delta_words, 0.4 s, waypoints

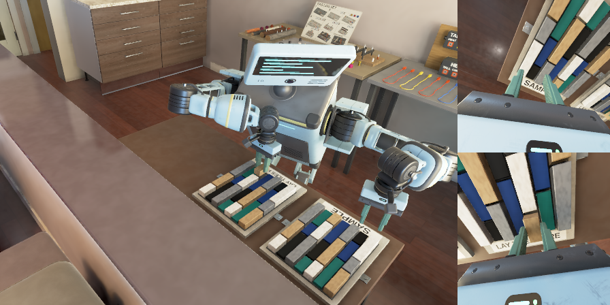R 170 779 1022, 0 100 0, -70 0 72, 27. L 449 701 681, -1 100 0, -87 -1 49, 40. Base. Camera 842, 3 58 82, 100 -6 0

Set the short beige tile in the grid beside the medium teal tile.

R down 18 close 6 L right 0
